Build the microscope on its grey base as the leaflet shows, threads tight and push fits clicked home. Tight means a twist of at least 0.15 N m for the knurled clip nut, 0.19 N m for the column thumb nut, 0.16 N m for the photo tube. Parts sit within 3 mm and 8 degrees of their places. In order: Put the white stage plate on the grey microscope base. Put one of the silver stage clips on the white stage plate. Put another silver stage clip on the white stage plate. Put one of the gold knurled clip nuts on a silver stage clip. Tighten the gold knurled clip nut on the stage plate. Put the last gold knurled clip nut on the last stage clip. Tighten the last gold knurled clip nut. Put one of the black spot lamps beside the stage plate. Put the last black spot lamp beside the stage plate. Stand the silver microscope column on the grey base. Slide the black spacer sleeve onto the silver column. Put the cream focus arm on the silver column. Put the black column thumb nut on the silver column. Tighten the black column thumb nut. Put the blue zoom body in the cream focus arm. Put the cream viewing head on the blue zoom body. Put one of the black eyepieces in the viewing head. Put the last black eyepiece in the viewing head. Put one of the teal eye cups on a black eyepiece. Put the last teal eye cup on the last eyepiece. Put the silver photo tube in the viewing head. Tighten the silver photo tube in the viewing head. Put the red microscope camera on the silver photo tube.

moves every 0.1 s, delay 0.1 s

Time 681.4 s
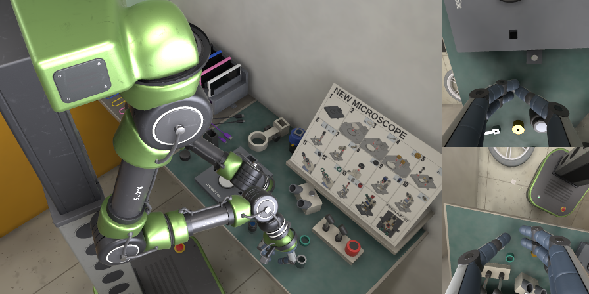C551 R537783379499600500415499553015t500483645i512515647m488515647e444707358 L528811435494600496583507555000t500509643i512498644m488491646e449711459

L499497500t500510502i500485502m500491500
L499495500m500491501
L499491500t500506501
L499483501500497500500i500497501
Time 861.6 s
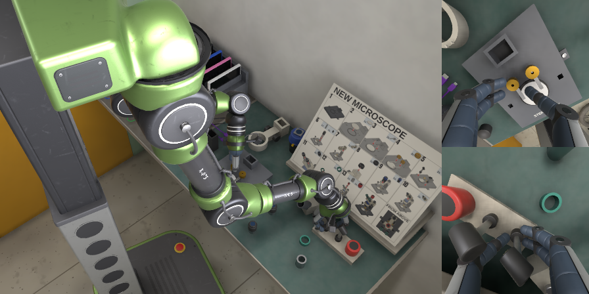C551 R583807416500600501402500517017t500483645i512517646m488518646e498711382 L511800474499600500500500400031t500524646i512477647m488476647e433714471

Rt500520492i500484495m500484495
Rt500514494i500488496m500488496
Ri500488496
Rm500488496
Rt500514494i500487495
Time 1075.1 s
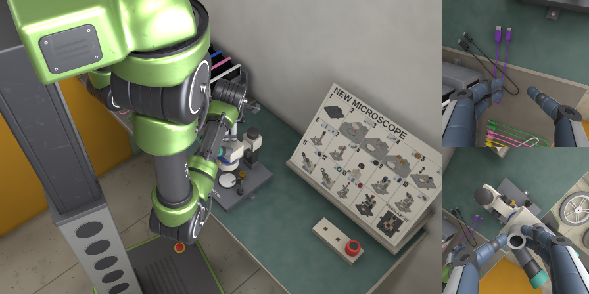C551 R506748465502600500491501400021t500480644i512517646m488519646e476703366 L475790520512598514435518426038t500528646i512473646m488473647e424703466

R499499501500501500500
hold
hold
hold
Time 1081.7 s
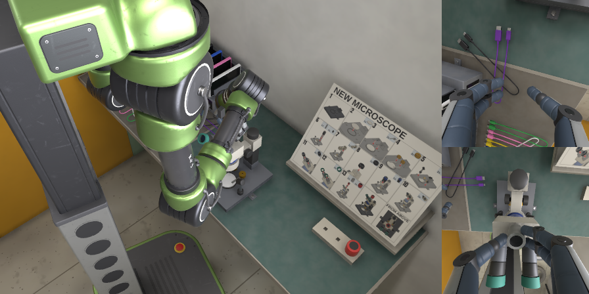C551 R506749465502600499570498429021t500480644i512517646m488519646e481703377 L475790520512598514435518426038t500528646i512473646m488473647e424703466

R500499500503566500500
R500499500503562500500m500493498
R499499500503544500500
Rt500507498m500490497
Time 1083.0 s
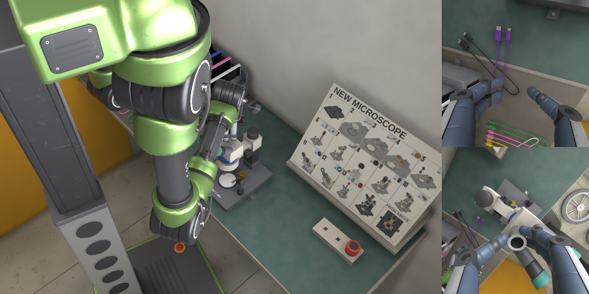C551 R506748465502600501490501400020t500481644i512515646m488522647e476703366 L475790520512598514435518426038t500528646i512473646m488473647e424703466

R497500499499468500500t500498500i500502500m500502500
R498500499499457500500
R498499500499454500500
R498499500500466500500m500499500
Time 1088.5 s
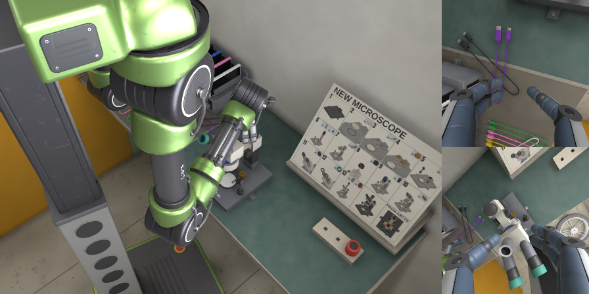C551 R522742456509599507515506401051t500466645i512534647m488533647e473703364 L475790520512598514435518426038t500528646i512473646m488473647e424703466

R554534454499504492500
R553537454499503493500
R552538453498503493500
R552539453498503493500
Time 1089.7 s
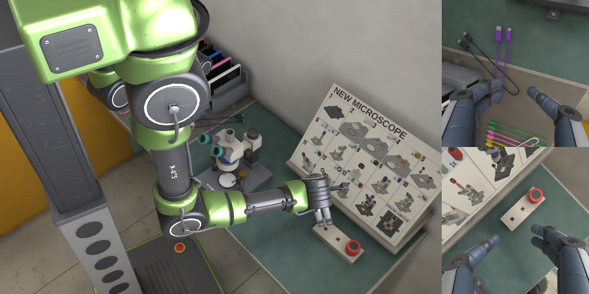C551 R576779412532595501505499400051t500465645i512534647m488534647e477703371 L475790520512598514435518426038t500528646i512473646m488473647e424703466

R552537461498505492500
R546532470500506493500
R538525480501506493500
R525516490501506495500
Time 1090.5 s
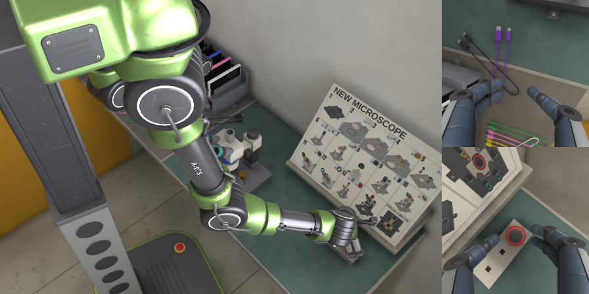C551 R599795398544590497494500400051t500465645i512534647m488534647e499700373 L475790520512598514435518426038t500528646i512473646m488473647e424703466

hold
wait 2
R500499501
hold
hold
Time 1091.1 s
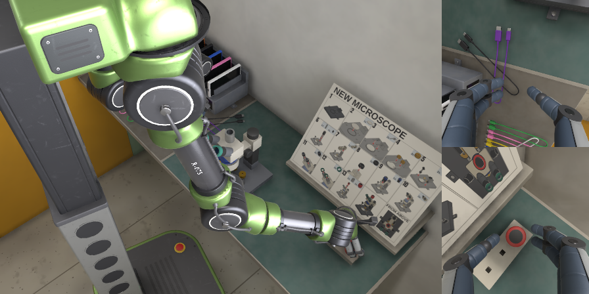C551 R599795398544590497494500400051t500465645i512534647m488534647e500700374 L475790520512598514435518426038t500528646i512473646m488473647e424703466

hold
R498506501500501500500
R497513502
R497520502
R498521501
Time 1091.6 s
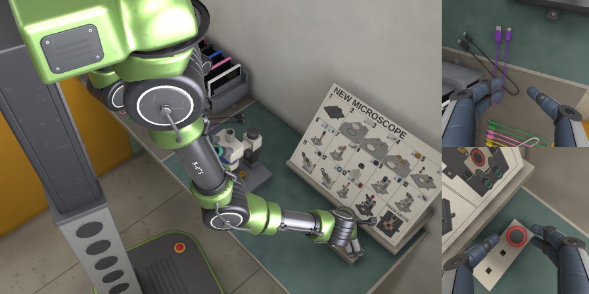C551 R598797398544590497493500400051t500465645i512534647m488534647e501700374 L475790520512598514435518426038t500528646i512473646m488473647e424703466

R499518500
R499512500
hold
hold
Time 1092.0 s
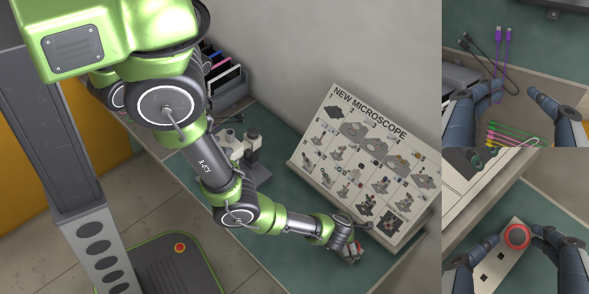C551 R598804399544590497493500400051t500465645i512534647m488534647e506698375 L475790520512598514435518426038t500528646i512473646m488473647e424703466

hold
hold
Rt500504500i500496500m500495500
Rt500511500i500488500m500488500
Rt500507499i500494499m500494499
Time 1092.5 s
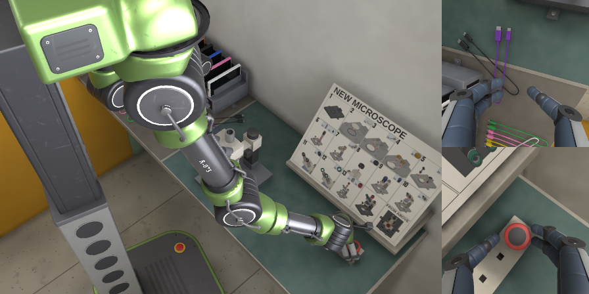C551 R598804399544590497493500400050t500466645i512533647m488533647e507698375 L475790520512598514435518426038t500528646i512473646m488473647e424703466

Rt500502500i500498500m500497500
Rt500501500i500498499m500497499
Rt500512497i500490498m500489497
Rt500522492i500482495m500482494
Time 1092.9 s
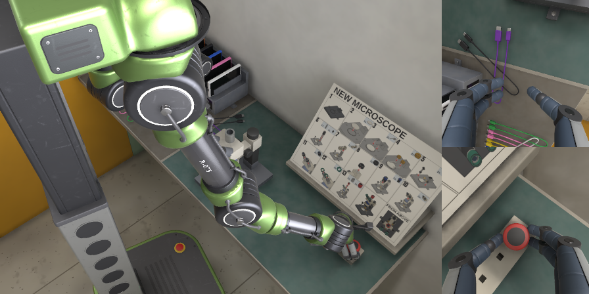C551 R598804399544590497493500400038t500472645i512528647m488527647e507698375 L475790520512598514435518426038t500528646i512473646m488473647e424703466

Rt500526490i500479494m500478493
Rt500524490i500479493
hold
hold
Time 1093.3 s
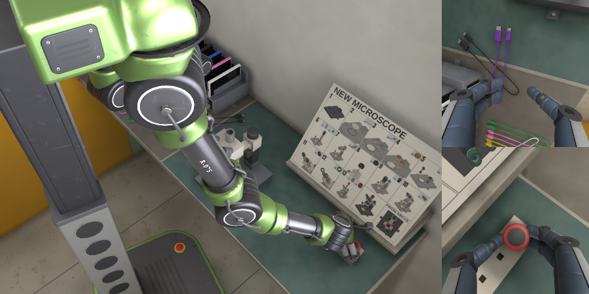C551 R598804399544590497493500400032t500476644i512526646m488525646e507698375 L475790520512598514435518426038t500528646i512473646m488473647e424703466

R499496500
R499491500
R494481500500496499500
R487470502500492499500
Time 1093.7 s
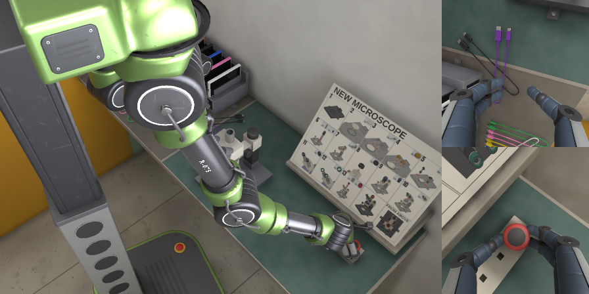C551 R598803399544590497493500400032t500476644i512526646m488525646e506699375 L475790520512598514435518426038t500528646i512473646m488473647e424703466

R471461509500486498500
R458454518501482497500
R448452526501479496500
R445452531501479496500
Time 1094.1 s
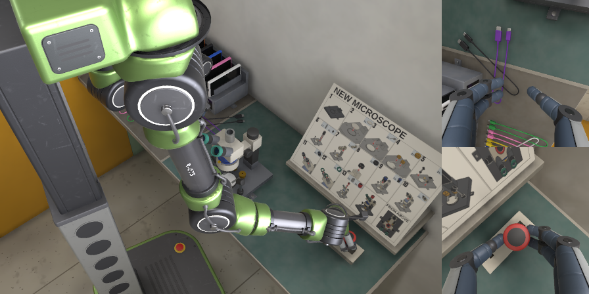C551 R591792402545589503507500400032t500476644i512526646m488525646e490702373 L475790520512598514435518426038t500528646i512473646m488473647e424703466

R444453535502479497500
R444454537502479498500
R444454537502479499500
R444455537502478499500
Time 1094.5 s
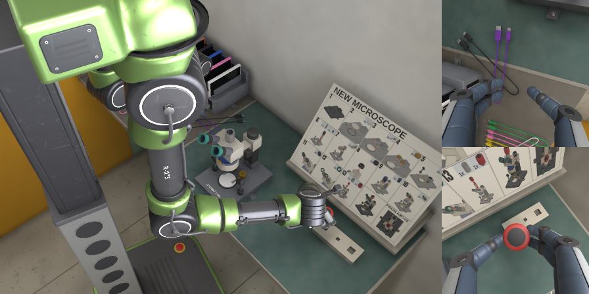C551 R572776413547587516531501405032t500476644i512526646m488525646e471703370 L475790520512598514435518426038t500528646i512473646m488473647e424703466

R445455538502478499500
R445455539502477499500
R445455539501477499500
R445455539501477500500
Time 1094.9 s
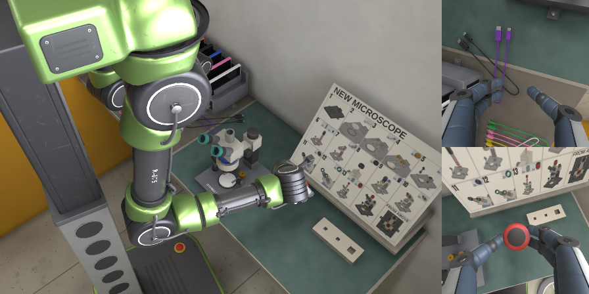C551 R553760426542586528554501416032t500476644i512526646m488525646e460701364 L475790520512598514435518426038t500528646i512473646m488473647e424703466

R445456540500476500500
R446456541500476500500
R445457542499475500500
R445460543499474501500
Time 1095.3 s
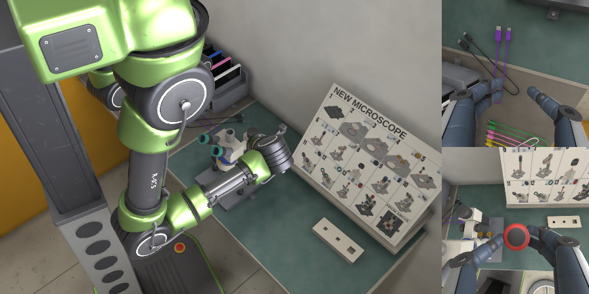C551 R535745440534586538575500433032t500476644i512526646m488525646e458700358 L475790520512598514435518426038t500528646i512473646m488473647e424703466

R444466545497473501500
R445475545496473501500
R452488541496476501500
R462501533497479501500
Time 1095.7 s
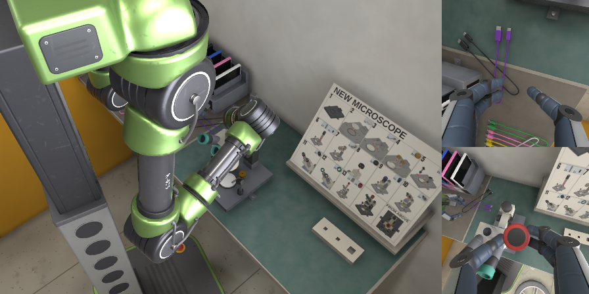C551 R516733454521588543591498458032t500476644i512526646m488525646e467701357 L475790520512598514435518426038t500528646i512473646m488473647e424703466

R475507522497485501500
R485508512498490501500
R492504505499494501500
hold
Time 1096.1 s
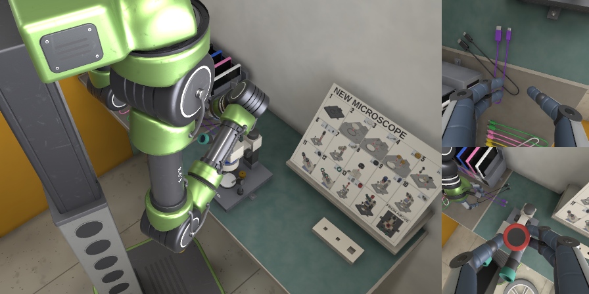C551 R506734463512590543597498477032t500476644i512526646m488525646e473702363 L475790520512598514435518426038t500528646i512473646m488473647e424703466

hold
hold
hold
hold
R499500499
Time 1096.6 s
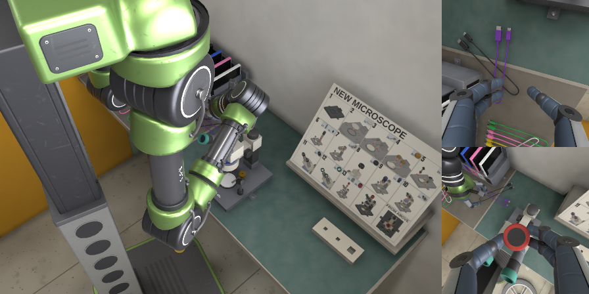C551 R505735464510590543598498480032t500476644i512526646m488525646e473703364 L475790520512598514435518426038t500528646i512473646m488473647e424703466

R499500498
Rt500522492i500478493m500478493
R499500498
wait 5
R499500499
R499503499
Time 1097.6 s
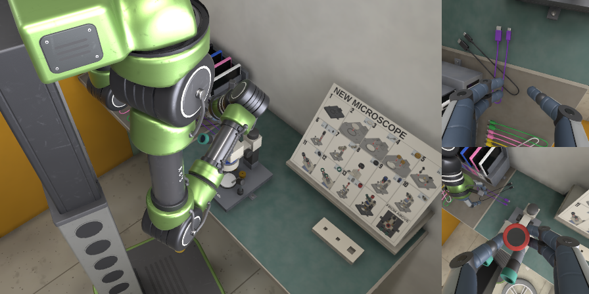C551 R505735463510590543598498480032t500476644i512525646m488525646e473703363 L475790520512598514435518426038t500528646i512473646m488473647e424703466

R499505499499500500500
R499506499
R499505499
R499505499
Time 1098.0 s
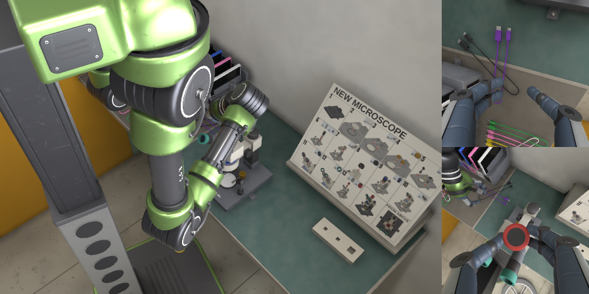C551 R505737463510590542598498480032t500476644i512525646m488525646e473703363 L475790520512598514435518426038t500528646i512473646m488473647e424703466

R499505499
R499506499
R499506499
R500507499
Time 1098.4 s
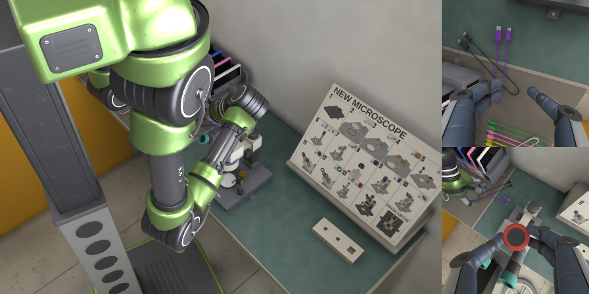C551 R505739463510590542598498480032t500476644i512525646m488525646e473702363 L475790520512598514435518426038t500528646i512473646m488473647e424703466

R500505499
hold
hold
R499501499
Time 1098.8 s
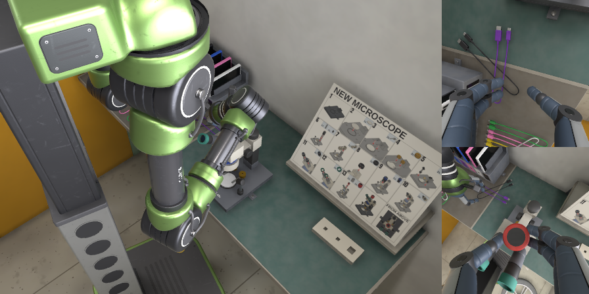C551 R505741463510590542598498480032t500476644i512525646m488525646e473702363 L475790520512598514435518426038t500528646i512473646m488473647e424703466

R499502499t500533485i500470488m500470488
R499503500t500535482i500468486m500468486
R499505500t500536482i500467486
R499507499m500468486
R500508499
R500510499i500467485
hold
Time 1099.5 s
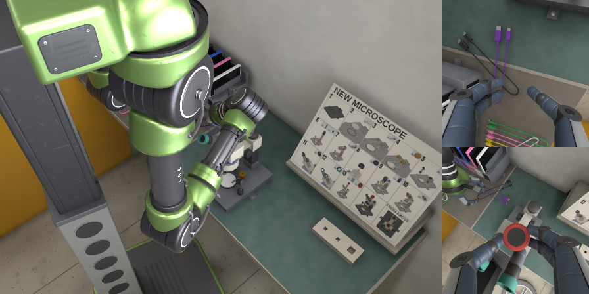C551 R505741463510590543598498480031t500476644i512525646m488524646e473702363 L475790520512598514435519426038t500528646i512473646m488473647e424703466

R500510499t500537480i500468487
hold
hold
R500511499
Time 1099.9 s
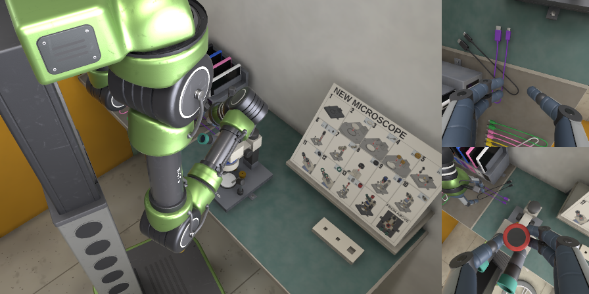C551 R505741463511590543598498480031t500477643i512525646m488525646e473702363 L475790520512598514435519426038t500528646i512473646m488473647e424703466

R500512499
R500514499
hold
R500514499
hold
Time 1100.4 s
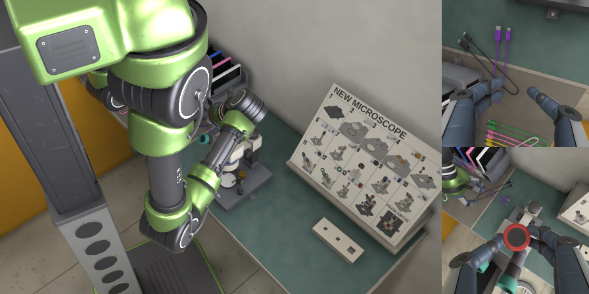C551 R505741463511589543598498480031t500477643i512526646m488525646e473702362 L475790520512598514435519426038t500528646i512473646m488473647e424703466

hold
R500506499499500501500t500519493i500483495m500483495
R499499499500500500500t500500501i500499500m500499500
R499498499t500499500i500501500m500501500
R498497499t500498500i500502500m500502500
R498495499t500497500i500503500m500503500
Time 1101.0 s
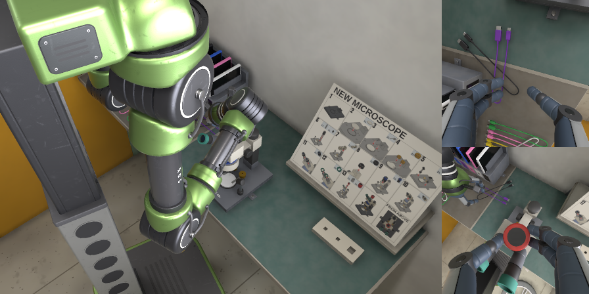C551 R505741463511589543598498480035t500475644i512527646m488526646e472703362 L475790520512598514435518426038t500528646i512473646m488473647e424703466

R498491499t500497500i500503500m500503500
R499484499
R499476499t500498500m500502500
R500464499t500497501i500501500m500502500
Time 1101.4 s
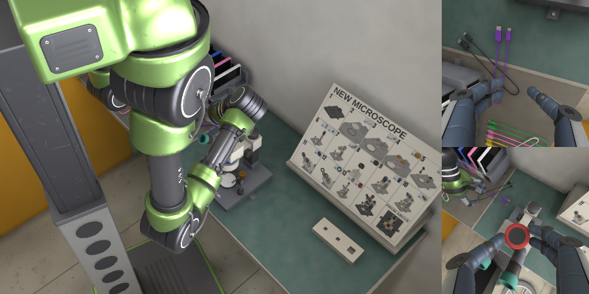C551 R504738463511589543598498480041t500471644i512530646m488530646e473702362 L475790520512598514435518426038t500528646i512473646m488473647e424703466

R500455500499500501500t500497501i500501500
R500455500t500497501
R500463499t500498501
R500474499499500500500
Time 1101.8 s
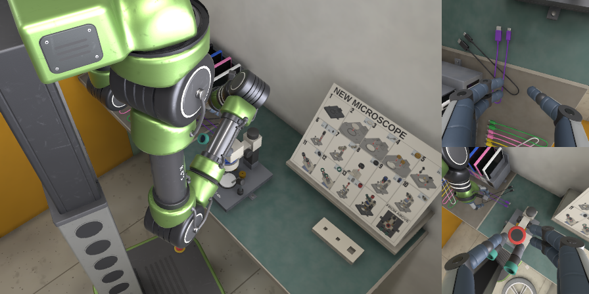C551 R504725464510590543598498480046t500468645i512531646m488531646e475703366 L475790520512598514435518426038t500528646i512473646m488473647e424703466

R500484499
R499492499
hold
hold
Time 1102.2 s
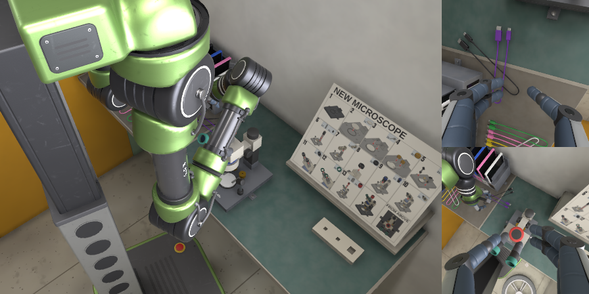C551 R505718464510590542598498480047t500467645i512531646m488531646e476703369 L475790520512598514435518426038t500528646i512473646m488473647e424703466

hold
hold
hold
hold
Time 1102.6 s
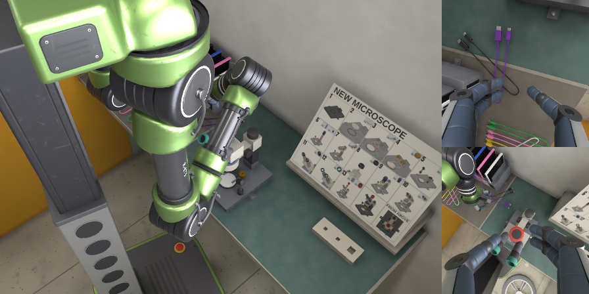C551 R505718463510590542598498480047t500467645i512531646m488531646e476703369 L475790520512598514435518426038t500528646i512473646m488473647e424703466

hold
hold
hold
hold
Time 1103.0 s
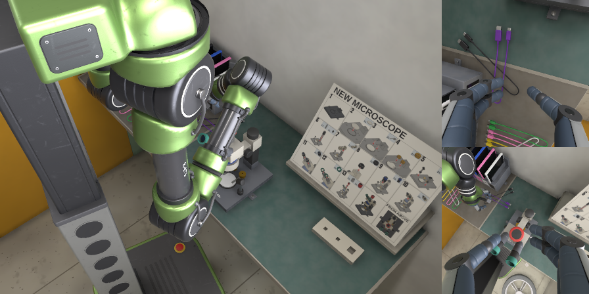C551 R505718464510590542598498480047t500467645i512531646m488531646e476703369 L475790520512598514435518426038t500528646i512473646m488473647e424703466

done
